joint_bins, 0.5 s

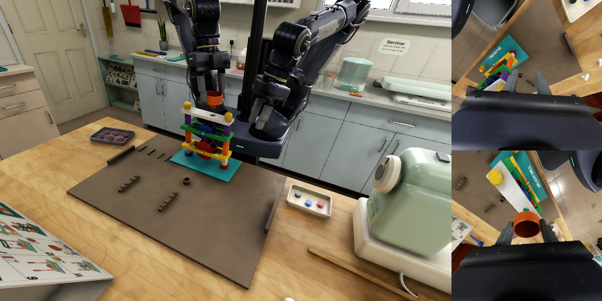R joints -31 17 13 92 -15 71 -13, 385 18 271, 12 22 -97, -87 50 0, 54. L joints -8 0 9 109 -13 64 -25, 385 164 225, 18 -18 -97, 71 71 0, 36. Torso joints 502. Base. Camera 935 299 491, -77 -31 -56, -42 90 7

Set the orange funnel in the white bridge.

130 130 126 142 126 111 129 104 128 128 128 128 128 128 128 83 128 128 128 128
